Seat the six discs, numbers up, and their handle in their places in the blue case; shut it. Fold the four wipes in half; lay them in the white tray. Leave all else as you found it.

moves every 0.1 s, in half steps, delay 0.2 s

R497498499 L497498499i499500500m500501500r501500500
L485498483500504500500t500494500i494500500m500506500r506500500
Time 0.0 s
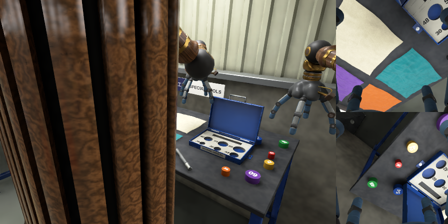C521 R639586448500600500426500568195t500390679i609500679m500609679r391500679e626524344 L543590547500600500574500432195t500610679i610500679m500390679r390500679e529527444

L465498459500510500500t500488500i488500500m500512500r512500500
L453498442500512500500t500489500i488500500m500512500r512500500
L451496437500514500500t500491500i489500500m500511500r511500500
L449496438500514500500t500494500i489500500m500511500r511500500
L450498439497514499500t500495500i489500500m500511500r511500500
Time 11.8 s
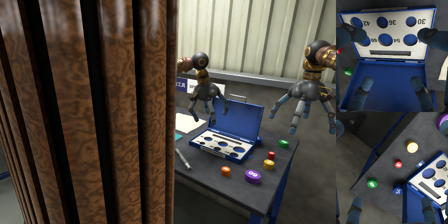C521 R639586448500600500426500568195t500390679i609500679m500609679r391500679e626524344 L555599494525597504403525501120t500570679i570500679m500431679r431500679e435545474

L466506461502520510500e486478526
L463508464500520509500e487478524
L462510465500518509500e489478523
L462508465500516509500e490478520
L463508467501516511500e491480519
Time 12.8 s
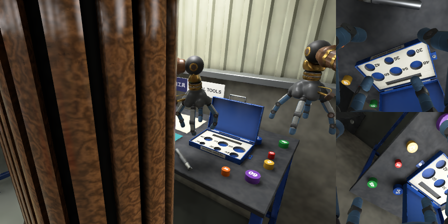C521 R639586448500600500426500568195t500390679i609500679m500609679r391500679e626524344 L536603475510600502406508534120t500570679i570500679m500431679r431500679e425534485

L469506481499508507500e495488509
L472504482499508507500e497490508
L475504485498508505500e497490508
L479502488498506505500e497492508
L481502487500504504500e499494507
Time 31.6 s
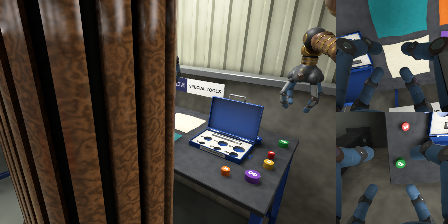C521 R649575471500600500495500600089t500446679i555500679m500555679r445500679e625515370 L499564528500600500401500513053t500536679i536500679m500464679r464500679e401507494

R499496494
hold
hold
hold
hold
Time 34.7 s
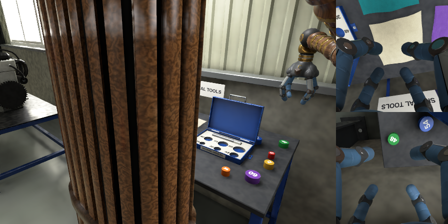C521 R662575499500600500496500600089t500446679i555500679m500555679r445500679e638516398 L512565556500600500401500513053t500536679i536500679m500464679r464500679e414508523

R500548496e496542506 L500548496e507546501
R500548496e496542506 L500548496e507546501
R500542496e499538507 L500542496e506542504
R499542498e499538507 L498540496e506542504
R499542498e499538507 L499540498e506542504
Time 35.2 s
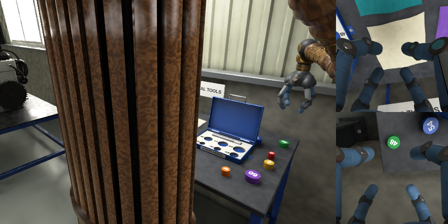C521 R662586499500600500496500600089t500446679i555500679m500555679r445500679e637526398 L512575556500600500401500513053t500536679i536500679m500464679r464500679e414519523

R498538496e499536507 L501538497e507540506
R500536496e499536507 L501536497e507540506
R501538497e499538507 L500538496e506540504
R501538497e499538507 L500538496e506542504
R500540496e499538507 L501540497e506542504
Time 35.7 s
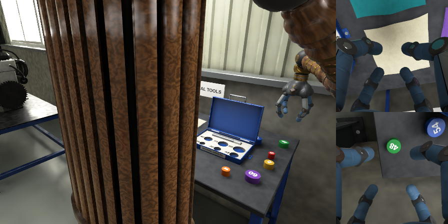C521 R662599499500600500496500600089t500446679i555500679m500555679r445500679e637538398 L512588557500600500401500513053t500536679i536500679m500464679r464500679e414530523

R500538496e499536507 L499538498e506540504
R499538498e499536507 L498536496e506538504
R499536498e499536507 L500536496e506538504
R498538496e499536507 L501538497e506540504
R500532496e501534506 L501532497e507538506
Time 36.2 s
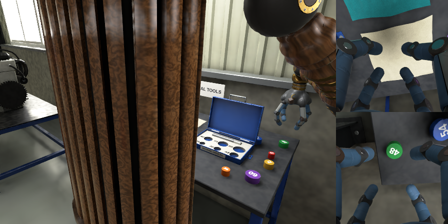C521 R662610499500600500496500600089t500446679i555500679m500555679r445500679e637549398 L512599557500600500401500513053t500536679i536500679m500464679r464500679e414541523

R501522497e503530507 L501522497e506532508
R501510497
L498500496
hold
hold
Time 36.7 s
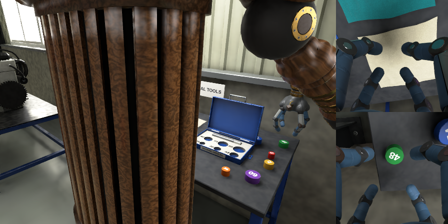C521 R662617499500600500495500600089t500446679i555500679m500555679r445500679e638558398 L513607556500600500401500513053t500536679i536500679m500464679r464500679e414550523

hold
R498522501500498500500t500501500i499500500m500499500r501500500
R496542502500496500500t500507500i493500500m500493500r507500500
R496550502500494500500
R498550501t500507498i490500498m500490498r510500498
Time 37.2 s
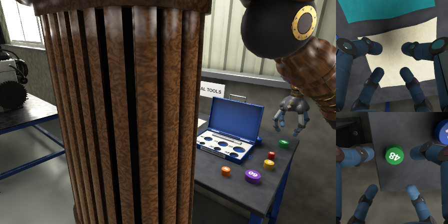C521 R662619500500600500495500600089t500446679i555500679m500555679r445500679e637558398 L512607556500600500401500513053t500536679i536500679m500464679r464500679e414550523

R497550504502496499500t500502500i499500500m500499500r501500500
R496548502502494499500t500504500i496500500m500496500r504500500
R498538501t500508498i488500497m500488497r512500497
R499530498t500501500i499500500m500499500r501500500
R500526496t500503499i496500499m500496499r504500499
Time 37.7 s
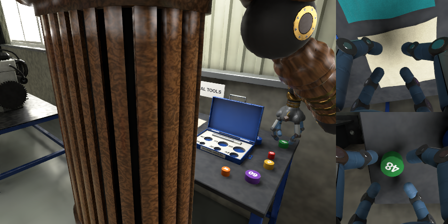C521 R661633501500600500490500600073t500454679i547500678m500547678r453500678e634561400 L512607556500600500401500513053t500536679i536500679m500464679r464500679e414550523

R500524496t500497502i504500502m500504502r496500502
R499514498t500499501
hold
hold
R500498496
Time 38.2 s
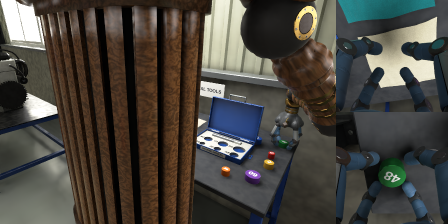C521 R661640501500600500490500599066t500457679i543500678m500543678r457500678e632563400 L512607556500600500401500513053t500536679i536500679m500464679r464500679e414550523

R500498496t500502500i498500500m500498500r502500500
Rt500505500i496500500m500496500r504500500
Ri496500500m500496500r504500500
Rt500505500i496500500m500496500r504500500
Rt500505500i496500500m500496500r504500500
Rt500505500i496500500m500496500r504500500
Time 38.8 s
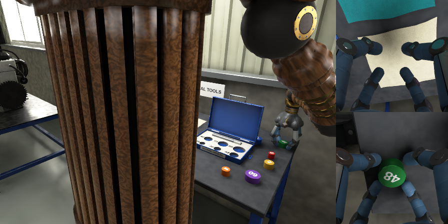C521 R661640501500600500490500599060t500461679i540500679m500540679r460500679e632563400 L512607556500600500401500513053t500536679i536500679m500464679r464500679e414550523

Rt500505500i496500500m500495500r505500500
Rt500505500i495500500m500495500r505500500
Rt500499500i495500500m500495500r505500500
Rt500499500i495500500m500495500r505500500
Ri500500499m500501500r505500500
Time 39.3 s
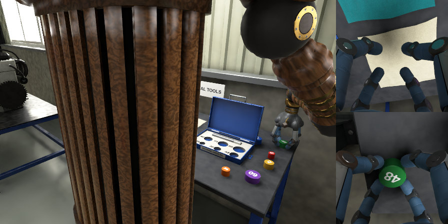C521 R661640501500600500490500599046t500468679i534500679m500534679r467500679e632563400 L512607556500600500401500513053t500536679i536500679m500464679r464500679e414550523

Rt500507498i492500497m500493497r507500497
Rt500517493i478500489m500479489r521500489
Rt500524487i465500480m500466480r532500480
Rt500525486i463500478m500464478r535500478
Rm501465479r534500479
Rt500523487i464500479
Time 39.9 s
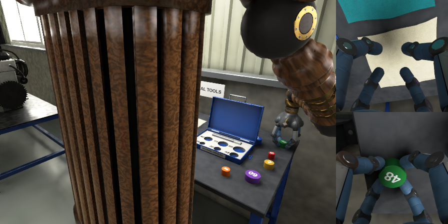C521 R661640501500600500490500599042t500470678i532500678m500531678r470500678e632563400 L512607556500600500401500513053t500536679i536500679m500464679r464500679e414550523

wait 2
R499490498
R499484498
R501482497
R499480494e509488505
R491470486e510494493
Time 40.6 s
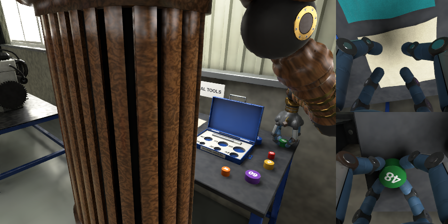C521 R661638501500600500490500599041t500470678i531500678m499531678r471500678e632563400 L512607556500600500401500513053t500536679i536500679m500464679r464500679e414550523

R484464479e508502483
R477462475e506506480
R476464472r533501480e506506480
R461476459
R445490444
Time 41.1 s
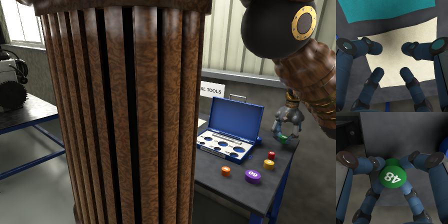C521 R657630497500600501490499599041t500470678i531500678m499531678r471500678e634564395 L512607556500600500401500513053t500536679i536500679m500464679r464500679e414550523

R438496438
R438496438
R438496438e481536454
R438496438e483530455
R438496438e501510451
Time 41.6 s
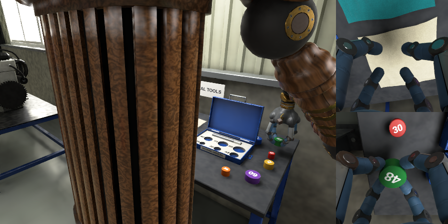C521 R642627483501600501490499599041t500470678i531500678m499531678r471500678e630574381 L512607556500600500401500513053t500536679i536500679m500464679r464500679e414550523

R436496444e526484451
R428498465e541464474
R415500489e541458503
R410500500e524472522
R410498506e517474532
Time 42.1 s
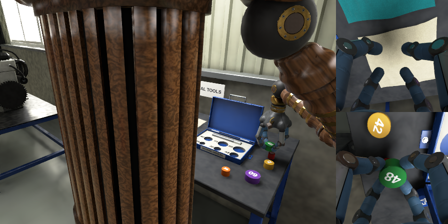C521 R624627470501600501490499599041t500470678i531500678m499531678r471500678e632575367 L512607556500600500401500513053t500536679i536500679m500464679r464500679e414550523

R421500524499500503500e508480549
R431502541e493492565
R433502551e481502573 L501498497
R434500553e476502571
R433500551e473500570
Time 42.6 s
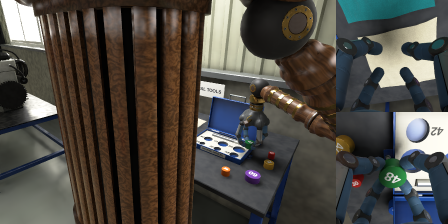C521 R602627477500600500490500599041t500470678i531500678m499531678r471500678e635570377 L512607556500600500401500513053t500536679i536500679m500464679r464500679e414550523

R433502551e472498568
R433502551i464500478m502465480e470498569
R435500550e468496568
R435500550e465494567
R435500550e462492566
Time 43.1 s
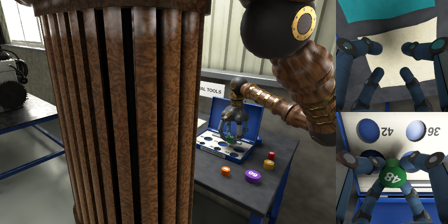C521 R584628492500600499490501600041t500470678i531500678m500531678r471500678e628570396 L512607556500600500401500513053t500536679i536500679m500464679r464500679e414550523

R435500550e462490566
R435500550e460488565
R435500550r532501481e457486564
R438502547e456486558
R462508527
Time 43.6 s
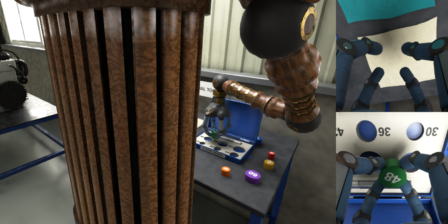C521 R566629507500600499490501599041t500470678i531500678m500531678r471500678e618567415 L512607557500600500401500513053t500536679i536500679m500464679r464500679e414550523

R488512508
R503514496
R503514496
R501508497
hold
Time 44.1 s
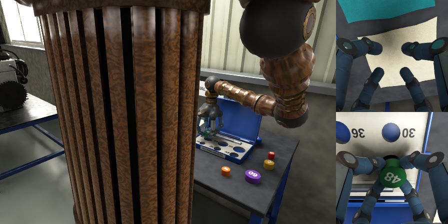C521 R559632512500600500490500599041t500470678i531500678m500531678r471500678e612566422 L512607556500600500401500513053t500536679i536500679m500464679r464500679e414550523

hold
hold
R502500495
R502504495
R503504496
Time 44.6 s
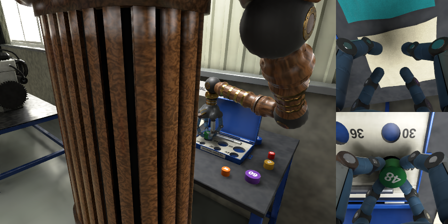C521 R559633512500600500490500599041t500470678i531500678m500531678r471500678e611567421 L512607557500600500401500513053t500536679i536500679m500464679r464500679e414550523

R503502496
R503504496
R500506496
R500504496i463500477m503465479r532502481
R501504497
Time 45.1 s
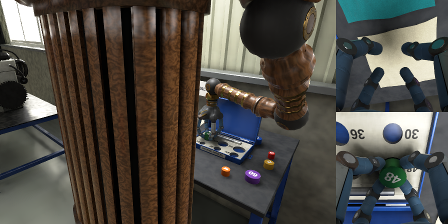C521 R560635512500600500490500599041t500470678i531500678m500531678r471500678e611568421 L512607557500600500401500513053t500536679i536500679m500464679r464500679e414550523

R501504497
R499504498
R499502498
hold
hold
Rt500512494i480500490m501481491r517501492
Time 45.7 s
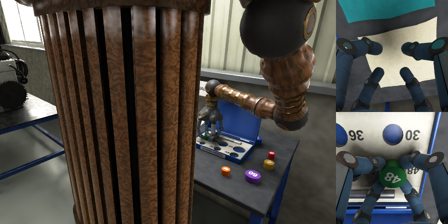C521 R560637512500600500490500599041t500470678i531500678m500531678r471501678e611568420 L512607556500600500401500513053t500536679i536500679m500464679r464500679e414550523

Rt500500501i499500500m500499500r501500500
Rt500499500i501500500m500501500r499500500
Rt500498500i501500500m500501500r499500500
Rt500498499i502500499m500501499r498500499
R500502496t500498500i503500500m500502500r498500500
Rt500493500i507500500m500506500r492500500
Rt500491501i507500501m501508501r490500501
